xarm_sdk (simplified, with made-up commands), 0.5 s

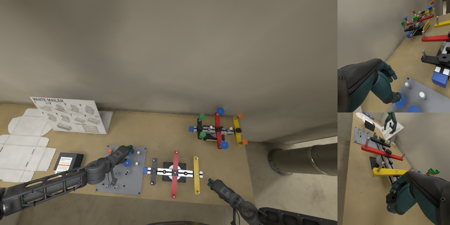R 94 -259 960, 1 -1 -100, 77 63 1, 27, tips 15 24 125, 24 67 125, 6 66 125, -11 43 56. L 291 235 1019, 0 0 -100, -82 58 0, 37, tips 15 -21 124, 24 -73 126, 6 -73 125, -10 -40 66. Base. Camera 219 -3 1796, 40 -2 -92, -5 -100 0
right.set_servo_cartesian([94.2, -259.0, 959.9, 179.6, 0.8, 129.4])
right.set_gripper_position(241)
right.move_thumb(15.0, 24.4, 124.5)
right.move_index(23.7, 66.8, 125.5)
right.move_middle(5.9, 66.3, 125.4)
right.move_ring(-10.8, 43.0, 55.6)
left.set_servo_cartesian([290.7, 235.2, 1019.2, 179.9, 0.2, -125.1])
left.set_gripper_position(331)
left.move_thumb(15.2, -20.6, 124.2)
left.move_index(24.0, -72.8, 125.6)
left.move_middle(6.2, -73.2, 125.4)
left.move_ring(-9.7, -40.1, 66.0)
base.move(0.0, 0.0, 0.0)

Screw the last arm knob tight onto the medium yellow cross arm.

right.set_servo_cartesian([115.0, -234.0, 990.8, 179.8, 0.8, 151.4])
right.set_gripper_position(111)
right.move_thumb(16.0, 37.2, 121.6)
right.move_index(22.8, 59.9, 123.8)
right.move_middle(6.4, 61.1, 123.2)
right.move_ring(-10.8, 43.0, 55.5)
left.set_servo_cartesian([290.5, 235.2, 1019.2, 179.9, 0.2, -125.1])
left.set_gripper_position(330)
left.move_thumb(15.4, -20.7, 124.2)
left.move_index(24.0, -73.3, 124.8)
left.move_middle(6.1, -73.2, 125.4)
left.move_ring(-9.7, -40.1, 66.1)
base.move(0.0, 0.1, 0.0)
